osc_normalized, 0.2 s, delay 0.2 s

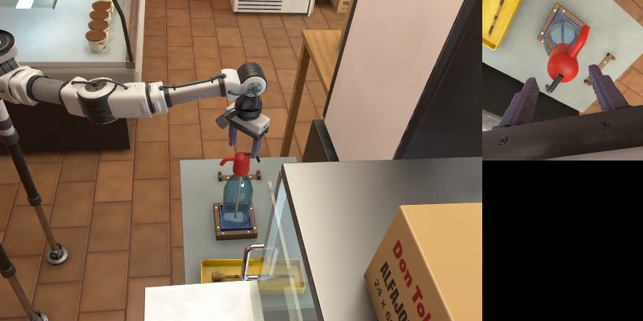R 910 -141 344, 0 0 -100, -79 61 0, 64. Camera 811 -1041 1196, 8 70 -71, 100 -2 8

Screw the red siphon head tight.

[-0.001, 0.002, -0.003, 0.002, 0.005, 0.699, -0.16]
